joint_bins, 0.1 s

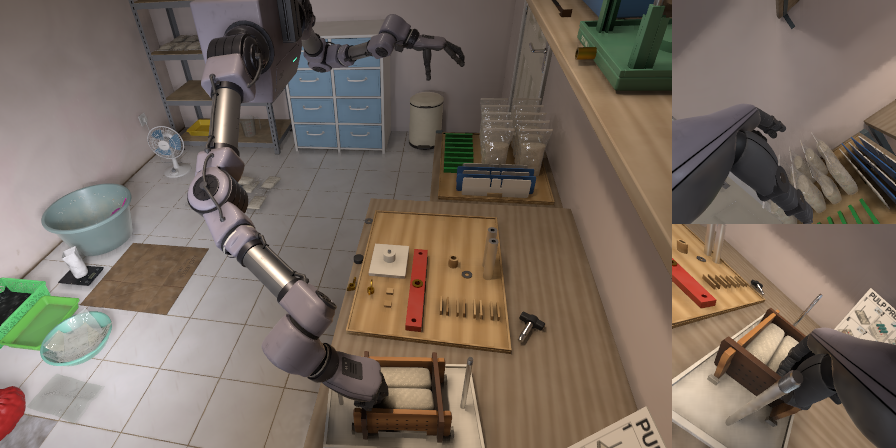R joints 6 60 51 98 -53 -62, 391 -701 97, 4 4 -100, 98 21 5, 5, tips 15 38 124, 21 59 125, 5 57 125, -12 43 56, -28 40 51. L joints -8 51 132 19 -57 39, 499 380 347, 43 0 -90, -90 0 -43, 96, tips 15 12 123, 26 -105 124, 5 -106 125, -16 -106 122, -40 -102 103. Torso joints 558. Base. Camera 503 -1161 872, -22 77 -61, 97 21 -8

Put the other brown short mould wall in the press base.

128 128 128 128 128 128 17 128 127 128 128 129 128 128 128 128 128 128 128 128 128 128 128 128 128 128 128 128 255 128 128 128 128 128 128 128 128 128 128 128 128 128 128 128 128 128 128 128
